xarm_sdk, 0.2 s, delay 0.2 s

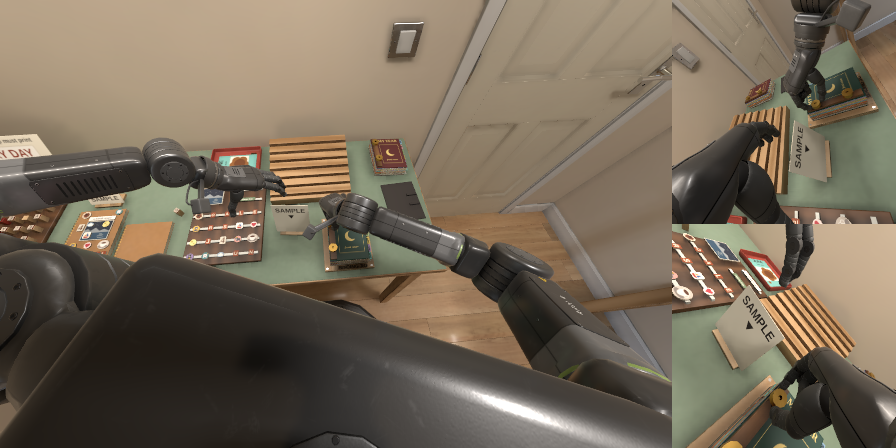R 354 129 80, 1 -1 -100, 72 69 0, 13, tips 15 27 124, 15 67 125, 7 45 63, -10 41 57, -22 42 51. L 308 313 165, 0 -1 -100, -72 69 -1, 96, tips 15 23 116, 22 -117 117, 4 -117 119, -13 -118 115, -28 -113 96. Base. Head 17 62. Camera 52 21 669, 45 14 -88, 29 -96 0
right.set_servo_cartesian([354.5, 128.8, 79.6, 180.0, 0.6, 133.7])
right.set_gripper_position(118)
right.move_thumb(14.5, 27.4, 124.2)
right.move_index(15.0, 66.6, 125.1)
right.move_middle(6.9, 44.9, 62.7)
right.move_ring(-10.0, 41.0, 57.3)
right.move_little(-21.8, 41.7, 51.4)
left.set_servo_cartesian([307.8, 312.8, 165.1, -179.6, -0.2, -133.8])
left.set_gripper_position(850)
left.move_thumb(15.2, 23.2, 116.5)
left.move_index(21.5, -116.8, 117.3)
left.move_middle(4.4, -117.2, 118.8)
left.move_ring(-12.7, -117.6, 114.7)
left.move_little(-28.0, -113.1, 95.9)
base.move(0.0, 0.0, 0.0)
head.move(16.9, 61.9)

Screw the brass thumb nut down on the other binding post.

right.set_servo_cartesian([354.8, 128.0, 79.0, 180.1, 0.3, 177.4])
right.set_gripper_position(179)
right.move_thumb(14.5, 22.2, 124.2)
right.move_index(15.0, 70.7, 125.1)
right.move_middle(6.0, 42.9, 72.1)
right.move_ring(-10.0, 39.9, 61.5)
right.move_little(-21.9, 40.4, 55.6)
left.set_servo_cartesian([308.3, 313.7, 164.2, -179.6, -0.3, -133.7])
left.move_thumb(15.1, 23.3, 116.4)
left.move_middle(4.4, -117.8, 118.0)
left.move_ring(-12.6, -117.6, 114.6)
left.move_little(-28.2, -114.3, 94.8)
base.move(-0.1, -0.1, 0.0)
